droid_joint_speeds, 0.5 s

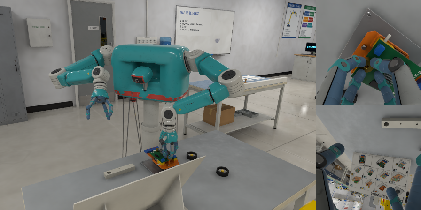R joints 56 42 -60 129 38 -84 -6, 428 -82 1118, 55 28 -79, -17 96 23, 96, tips 0 -55 123, 96 0 109, 0 55 123, -93 0 112. L joints 65 56 -94 115 67 -65 -148, 353 239 947, 0 1 -100, 70 -72 -1, 15, tips 0 13 123, 14 0 124, 0 -15 123, -22 0 126. Torso joints 625. Base. Camera 1285 545 1498, -89 -35 -30, -37 93 2

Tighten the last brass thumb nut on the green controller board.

[0.00, 0.00, 0.00, 0.01, 0.00, -0.01, 0.01, 0.23, 0.000, 0.000, 0.000, 0.000, 0.000, 0.000, 0.000, 0.000, 0.000, 0.000, 0.000, 0.000, 0.03, 0.04, 0.04, 0.06, 0.05, -0.04, 0.10, 0.84, 0.000, 0.000, 0.000, 0.002, 0.000, 0.001, 0.000, 0.004, 0.001, 0.003, 0.000, -0.001, 0.000, 0.000, 0.000, 0.000]
